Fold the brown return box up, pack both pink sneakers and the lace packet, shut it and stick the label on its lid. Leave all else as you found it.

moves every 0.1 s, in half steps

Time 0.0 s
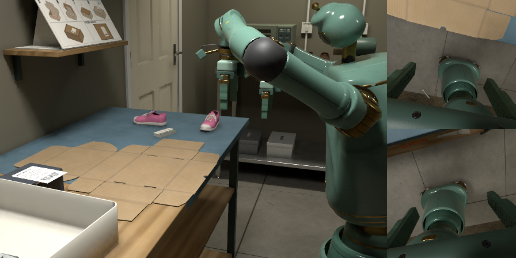C515 R571588620499600500532500595110e602542685 L529563548500600501531499595110e541523477

R502502501 L502502501
R502500501
R502496499 L500504500
R501488498e505480497 Le500494500
R501482498e509472496 Le502488499
R502478499e512468495 Le503486497
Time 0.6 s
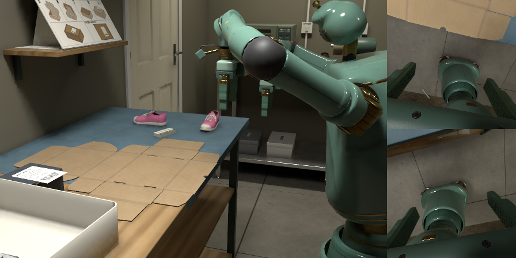C515 R571586620499600500532500595110e603539684 L528563548500600501531500595110e541522477

R504476499e512468495 L502504499e502488499
R500472500e514462495 Le503484497
R500468500e514458493 Le503482497
R502462501e514452493 Le505478497
R502462499e514452493 Le504480499
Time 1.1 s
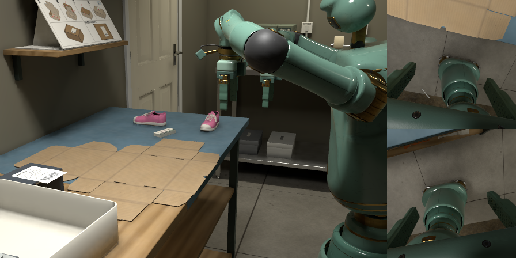C515 R571577620499600500532500595110e606529683 L529563548500600501531500595110e541518477

R500460500e514452493 Le502482499
R500458500e515448491 Le504478499
R502458499501500502500e515448491 Le505478497
R502458499e512450493 L504502499e505480497
R500458500500500500500e512450493 Le504480499
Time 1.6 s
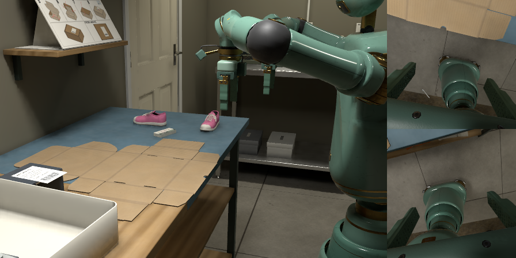C515 R571565620498600500532500595110e610516681 L529563548500600500531500595110e542514476

R499462502e512450493 Le504478499
R500466500e510454492 L500500500e504478501
R500468500e510458494 Le504480499
R500472500e508464494 Le502482499
R500476500e507468496 L502500501e504486499
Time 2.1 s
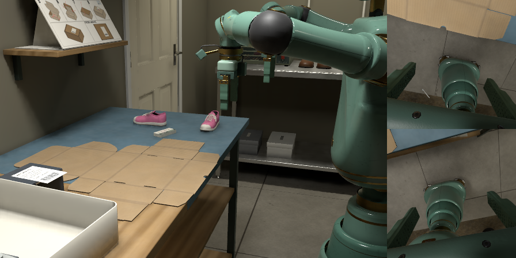C515 R571556620499600500532500595110e612505679 L528563548500600500531500595110e543509476

R502480501e507474498 Le501486498
R500486500e505478497
R502494501e501488496 L502500499
R500496500e502490499
hold
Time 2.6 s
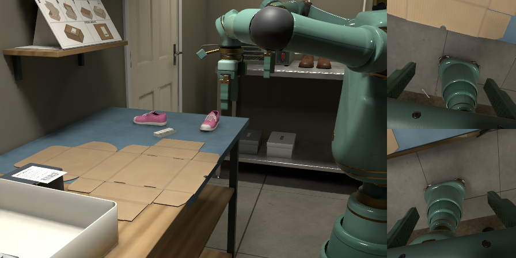C515 R571552620499600500532500595110e613501679 L529563548500600500531500595110e544507476

hold
L500500500
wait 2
B501501500
B504504500
R501502498 B508508500
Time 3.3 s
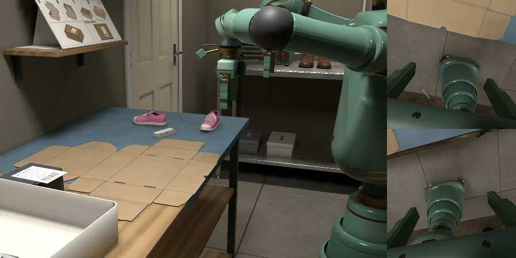C515 R570552620499600500532500595110e612501678 L528563548500600500531500595110e543507476

B511511501
B514514501
B516517501
B519519501
B521521501
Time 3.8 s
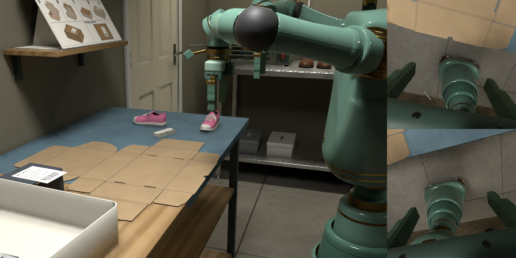C515 R560552615499600500531500595110e602501673 L518563542500600500531500595110e533507471

B523524501
B525525501
B526526501
B527527501
B527527501
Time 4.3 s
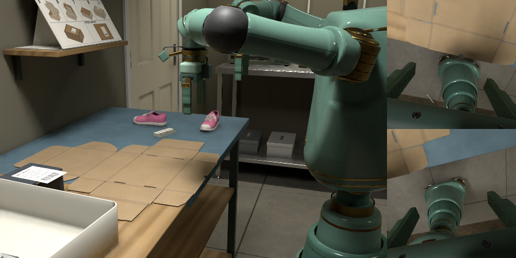C515 R543552606499600500531500595110e585501665 L501563533500600500530500595110e517507462

B527527502
B526527502
B525526501
B524524501
L502502501 B522522501
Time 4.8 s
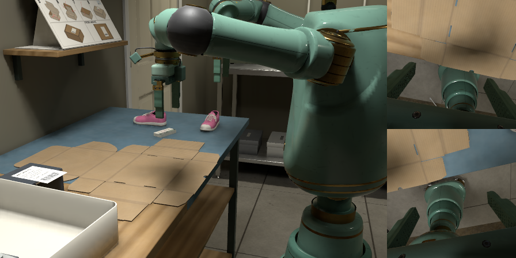C515 R525552596499600500531500595110e567501656 L484563524500600501530500595110e500507452

B520520501
B518518501
B515515501
B512512501
B509509500
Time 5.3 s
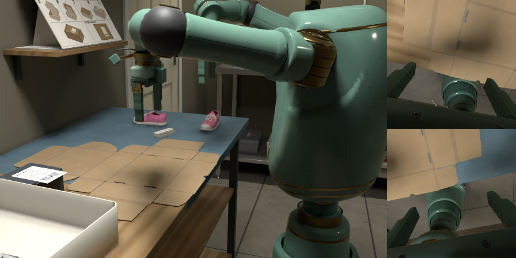C515 R514552590499600500530500595110e555501650 L473563518500600501530500596110e489507446

B506506500
hold
hold
hold
hold
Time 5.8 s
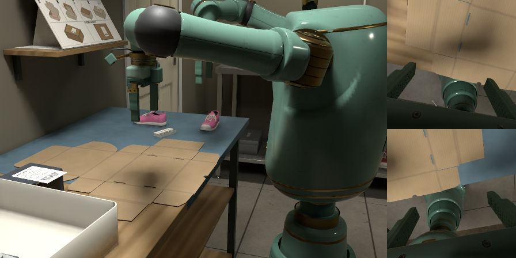C515 R512552589499600500530500595110e553501649 L471563517500600500530500596110e487507445

hold
hold
R502502499
R502504492496502499500
R502506484490504497500
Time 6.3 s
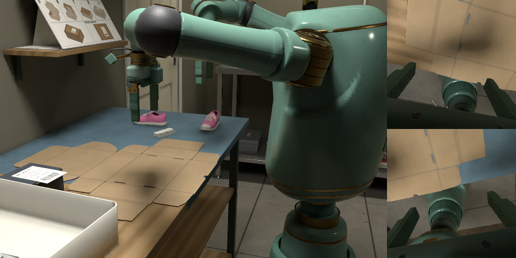C515 R512553588499600498531502595110e553502649 L471563517500600500530500596110e487507445

R504508476486506498500e502500501
R506508469482508497500e502500501
R509506459477512494500e499508502
R509506449471514492500e499514504
R509504440465518491500e502516507
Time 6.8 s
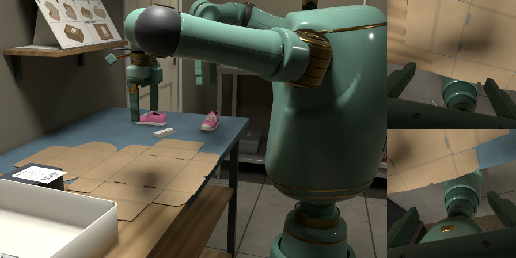C515 R514554578503597478540519589110e553504649 L471563517500600500530500596110e487507445

R512498433460524487500e500518506
R511490426457528482500e502522509
R510482422452532477500e500524506
R507472419447538472500e502524507
R501458419445542467500e504528509
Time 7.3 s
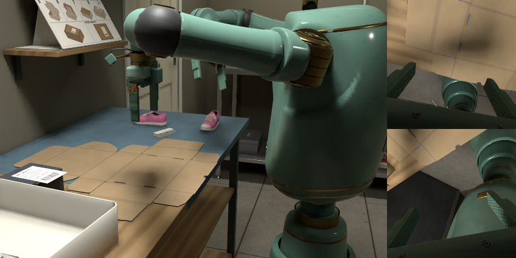C515 R516549558508579439569540561110e552510650 L471563517500600500530500596110e487507445

R494446422440548459500e506530510
R484436428436552452500e508532510
R471426439436556446500e506534508
R455422453434560437500e506538508
R439422474432562428500e507538506
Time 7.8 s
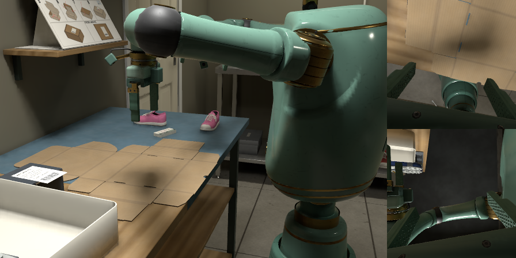C515 R509530542495531405599513499110e553518652 L471563517500600500530500596110e487507445

R423428494430562420500e510540509
R409438515428564413500e511540507
R398456535427564406500
R393480554427564400500
R394504571424562397500
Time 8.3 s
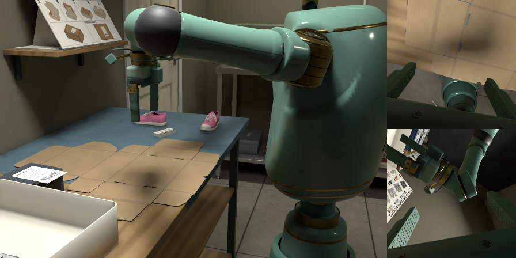C515 R484518549449493414560426470110e555527653 L471563517500600500530500596110e487507445

R402530582420562394500
R415556585419560392500
R434578584419560392500e503530497
R457596578420560394500e501526496
R480606569423560399500
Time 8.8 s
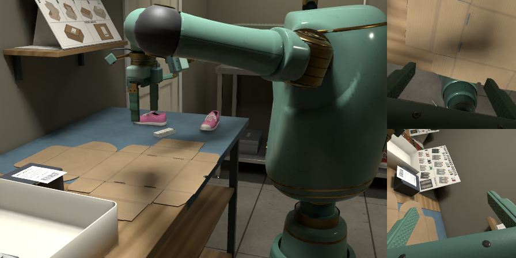C515 R466536571413515453467411532110e557537653 L471563517500600500530500596110e487507445

R503612559428558403500
R524614550435558408500e500524494
R543610542444560413500e500524494
R559606534452558417500e500524492
R571596527461556421500e500522494
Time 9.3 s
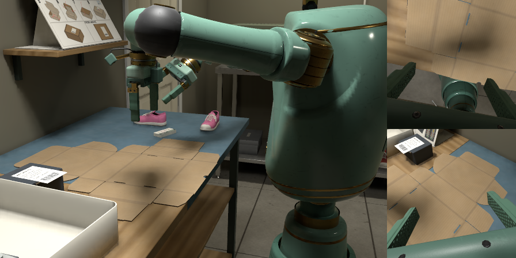C515 R475564582426563475455482588110e558544652 L471563517500600500530500596110e487507445

R579586523467552427500e500520494
R582574519476550434500e500518494
R585560516483546438500e500518492
R583548514488540443500e500516492
R577540514492536450500e500516494
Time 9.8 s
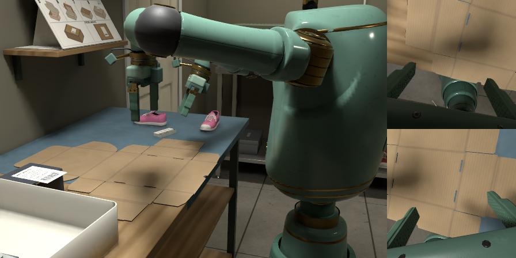C515 R496580587462591484495516599110e559550650 L471563517500600501530500596110e487507445

R571532514497532456500e499514496
R563524512500526463500e500512494
R555518510502522468500e500510494
R549514511503520472500e499508496
R541510511504516478500e499506498
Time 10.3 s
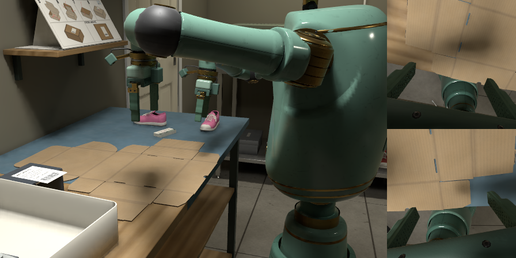C515 R510585590488599489522513597110e560554649 L471563517500600500530500596110e487507445

R533508509503512482500e499504498
R525506507502510484500e499502498
R519506505503508488500e499502498
R514504504502506492500e498500499
R508502502e498498501
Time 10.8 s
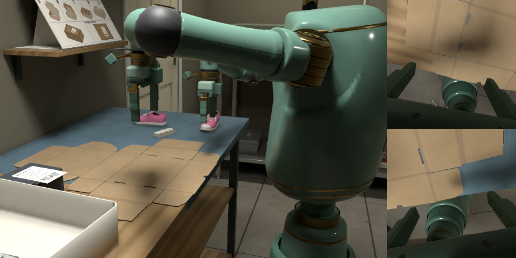C515 R516586591497600491530509595110e561556648 L471563517500600500530500596110e487507445

R504502501
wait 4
R500502500
hold
R500504500
hold
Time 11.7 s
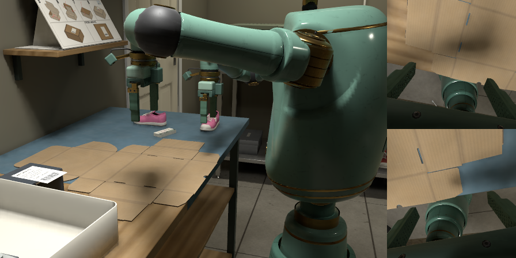C515 R516586592497600491530509595110e561557648 L471563517500600500530500596110e487507445

hold
hold
R502536499500500500460 L517540484502500499460
R502570499500500500460 L533580469504500499460
R503584497500500500460e533564476 L541598463505500497460
R503576497501500502478e532558473 L541596463507500498500
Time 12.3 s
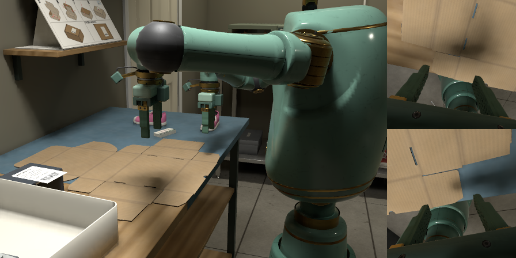C515 R516597591498600491530509595068e565565645 L476576512501600503530497595059e488515439

R502550499e521534483 L541596463507502498500
R502520501 L541596463
R500504500500500500500 L538596465504500499500
L536588466507500498500
L525556478
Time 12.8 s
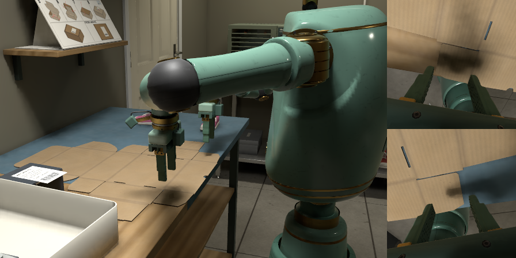C515 R516604592497600492530509595055e568570643 L486601502503600508530492595055e495530428

hold
hold
hold
R500530500 L496530499
R498556499 L494556498
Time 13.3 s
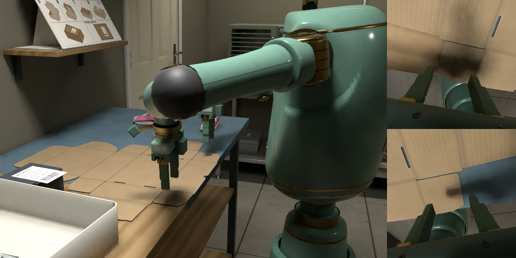C515 R516605592497600492530508595055e569571642 L487606501503600508530491595055e495532427

R498560499 L494560498
R498548501e520530480 L494548498
R500538500 L498538499
R502530499 L502530501
R500516500 L500516500
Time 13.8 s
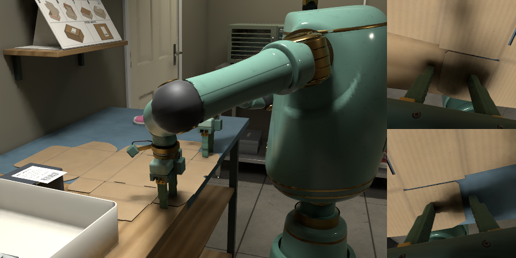C515 R515616592497600492530508595055e574578637 L486617501503600508531491595056e495538429

hold
hold
R498508491 L502508507
R496504484 L505504514
R495502480 L507504520
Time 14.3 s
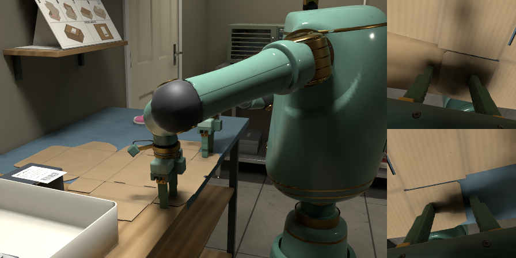C515 R515616591498600494531507595057e572578637 L486617502502600507530493595057e494538430

R493502478496500501500 L507502520
R495500486 L505500514
R500498494 L504498509
R509494506 L511494520
R520490518 L523490531
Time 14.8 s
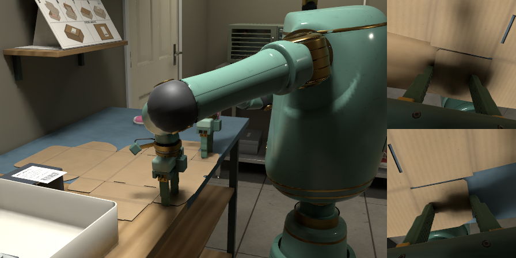C515 R515616590498600493531507595058e572578637 L487617505502600507530492595058e493539432

R524482521 L528480536
R517472513e509480521 L524470535
R505460495e488478515 L517460531
R497454479e468474510 L513456528
R492456469e455474505 L514456535
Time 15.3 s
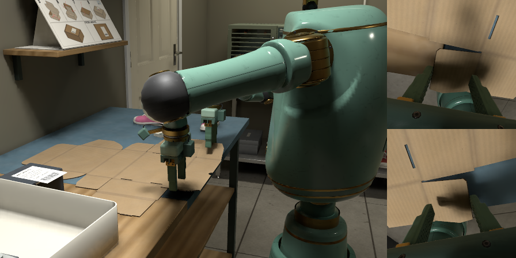C515 R518607592497600494531507595058e572572642 L492608512502600507530493595058e490535438

R492462469e458476501 L512460534
R502476499e491480512 L501474502504502499506
R514494535e531488523 L488494466
R517532544e556512515 L486532451
R514566533e560536493 L491566463
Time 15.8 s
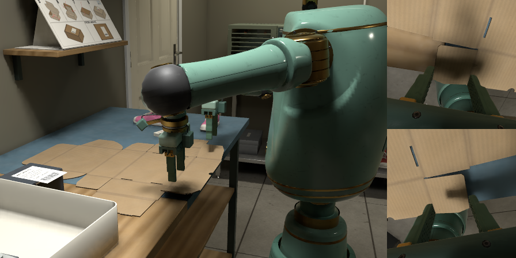C515 R519604595497600492531508595055e573570645 L491604509502600509531491595055e491533434

R505574514 L497574487
R497556495498500501500 L502556507502500499500
R496530484488500505500 L506528516512500495500
R497506481475502508500 L506504516525500492500
R498484483468502510500 L505482514532498490500
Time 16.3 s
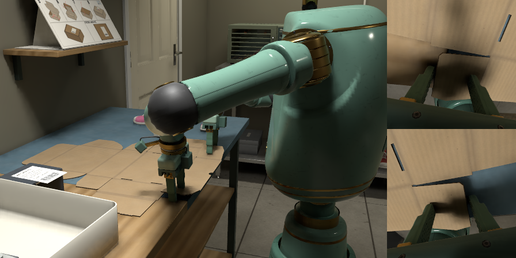C515 R519615595495598483530518594055e582578641 L491616510506598517531482593055e494540431

R497468487464500511500e538502506 L505468512536498489500
R494456484463500513500 L506456516536500489500
R493452478464500511500 L508452523536500489500
R489450464466500512500 L512450534534500488500
R485454455468500510500 L515454545532500490500
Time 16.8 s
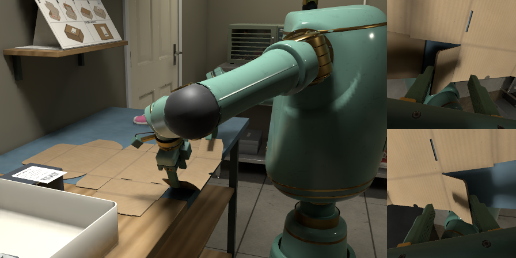C515 R517603589485587453527550583056e589578642 L493604515516587547527450583055e501538421

R483466446480500505500 L519466555520500495500
R481480439493500502500e459516477 L522480559
R480494435e453522467 L521494563
R480506435e456522462 L521506563
R481520439e465522460 L519520561
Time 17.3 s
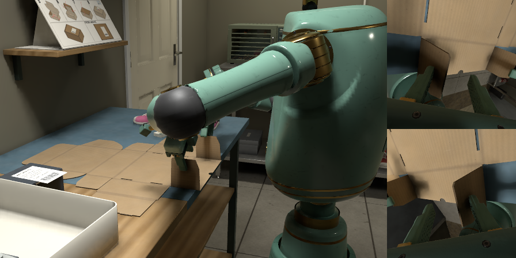C515 R512598573482582446525557578056e580583635 L498599531518582554526443578055e495541430

R484532444e476526457 L519532555
R485542455e491528456 L517542544
R488546466 L512548532
R495544478 L507544520
R499538487 L505538512
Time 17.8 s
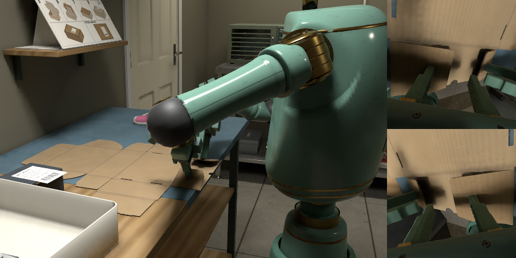C515 R509608563483582446525557578055e578590624 L502609542518582554526443578055e492549441

R500524494 L503522505
R501504498 L502504501
R504468507502500499500 L498468493496500499500
R507428520507500498500e460462543 L495428480494500500500e485440486
R512410540511500497500e451442561 L487410462489500503500
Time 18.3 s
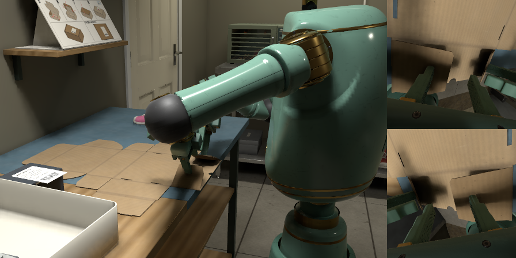C515 R509603564483584448526555580055e575587627 L501603540517584552526445580055e491544440

R514414557516500496500e456426571 L481414447484500504500
R505432576519500492500e465420571 L462432438482500506500
R491452589521500491500e471420563 L443452433480502507500
R473478596523500492500e475434547 L421478438478502507500
R456496598523498492500e475448531 L406496448476500506500
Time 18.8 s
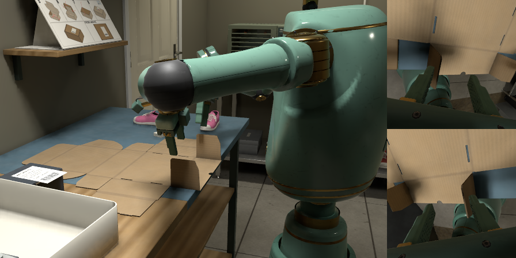C515 R508587583487592463529539588055e567569643 L489587525512592538529460587055e492529432

R444510595523498492500e469460515 L400510457476500506500
R435514588522500493500e464466503 L395514466478500507500
R426518576520500495500e454476488 L395518483480500507500
R417522563518500494500e443484473 L395522499481500508500
R408526550518500496500e435490458 L396526512484500506500
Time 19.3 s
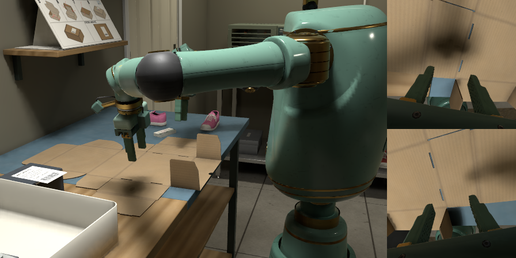C515 R490590605494598480530521593055e556562642 L462591519507598520530479593055e487527442

R404528543515500498500e431490449 L397528521486500507500
R403530539515500498500e429488440 L399532523486500507500
R406534535515502500500 L403536524488500505500
R413546531510502501500 L409548524493500504500
R425556526506500502500 L420556522495500505500
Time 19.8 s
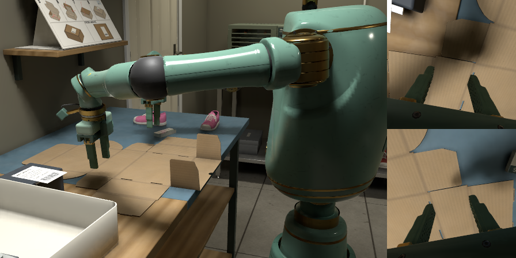C515 R466599615498599490531510594055e538558626 L436600525505599510531490595055e482532466

R454540517 L451540514
hold
hold
hold
R496540501502500501500 L496538501
